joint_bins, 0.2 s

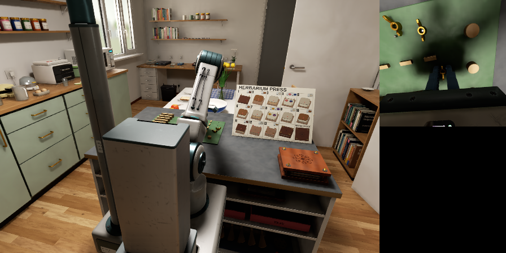R joints 5 47 19 85 -17 51 -64, 645 76 21, 0 1 -100, -99 11 0, 14. Torso joints 517. Base. Camera -454 -163 560, 88 24 -42, 26 -96 -1

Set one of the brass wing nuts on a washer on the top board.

130 121 130 129 130 134 126 0 128 128 128 128
